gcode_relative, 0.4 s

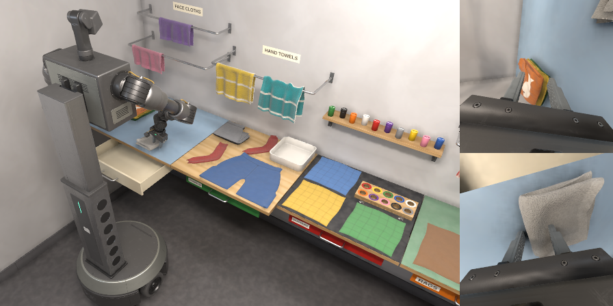R 437 25 802, 10 30 -95, 4 95 31, 46. L 476 270 937, 85 6 -53, -53 2 -85, 45. Base. Camera -884 -1323 2112, 68 42 -60, 54 -84 3

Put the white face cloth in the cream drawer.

T1 G91 G1 X0.4 Y6.1 Z-0.9 A0.0 B0.0 C0.0 S40.4
